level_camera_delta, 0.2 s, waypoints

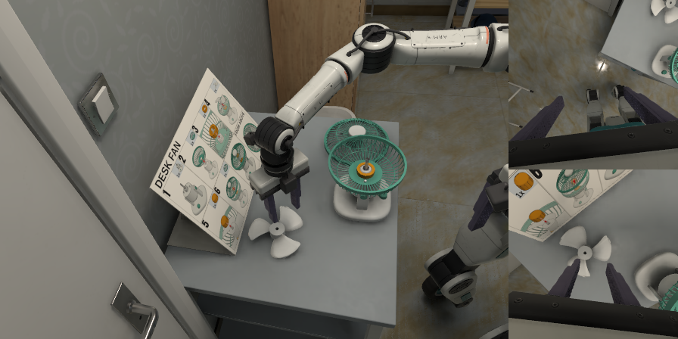R -26 825 557, 1 100 0, 84 -1 54, 56. L 316 600 287, 0 100 0, -33 0 94, 128. Base. Camera 926, -9 76 64, 99 12 0

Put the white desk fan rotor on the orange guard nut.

R485527493501499502500 L500500500500500500500 B500500500
